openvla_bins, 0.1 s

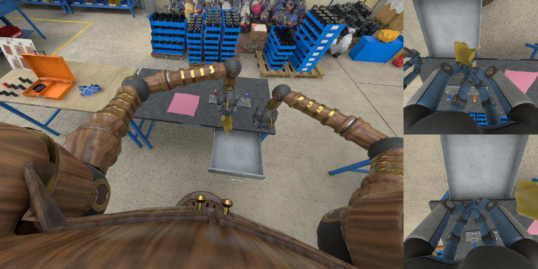R 372 -61 898, -5 50 86, -59 -71 38, 0, tips 0 -11 177, 14 -2 179, 2 9 178, -12 2 179. L 145 -142 823, 5 51 86, -80 53 -27, 0, tips 0 10 179, 19 0 179, 1 -4 181, -12 1 179. Base. Camera 1743, 0 -50 -86

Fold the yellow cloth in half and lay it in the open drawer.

128 128 128 128 128 128 0 128 128 128 128 128 128 128 128 128 128 128 128 128 128 128 128 128 128 0 128 128 128 128 128 128 128 128 128 128 128 128 128 128 128
